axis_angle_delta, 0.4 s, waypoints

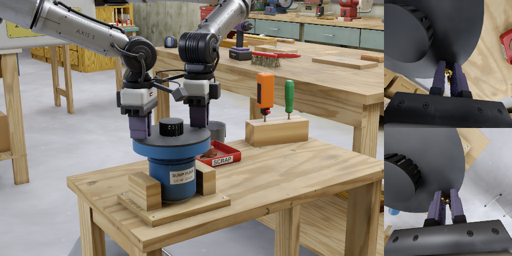R 530 58 190, 0 0 -100, 69 -72 0, 13. L 528 214 190, 0 0 -100, -69 73 -1, 13. Base. Camera 1582 -454 526, -82 50 -27, 53 85 -2

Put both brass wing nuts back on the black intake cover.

right position: 0.0 0.0 -0.1; rotation: 0.00 0.00 -1.00 36.7; gripper: 4.2
left position: 0.0 0.0 -0.1; rotation: 0.02 0.00 -1.00 36.8; gripper: 4.2
base: 0.0 0.0 0.0
